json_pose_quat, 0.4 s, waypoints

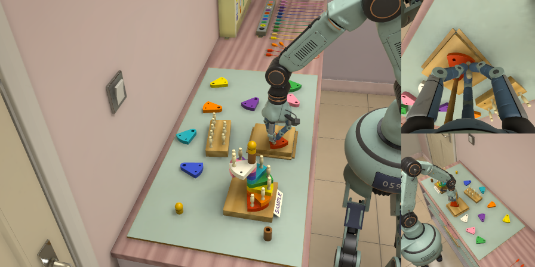R 23 -412 79, 0 -1 -100, 29 -96 1, 5, tips 0 -9 146, 10 5 146, -10 6 146. Base. Camera 1140 -315 978, -75 -24 -62, -25 96 -7
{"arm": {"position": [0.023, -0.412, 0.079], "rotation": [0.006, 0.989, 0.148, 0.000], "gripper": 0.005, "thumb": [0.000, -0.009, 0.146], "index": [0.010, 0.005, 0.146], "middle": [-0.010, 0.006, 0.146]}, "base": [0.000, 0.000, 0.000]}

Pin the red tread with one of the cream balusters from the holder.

{"arm": {"position": [0.023, -0.412, 0.075], "rotation": [0.004, 0.989, 0.147, 0.000], "gripper": 0.015, "thumb": [0.000, -0.015, 0.146], "index": [0.015, 0.009, 0.146], "middle": [-0.015, 0.008, 0.146]}}
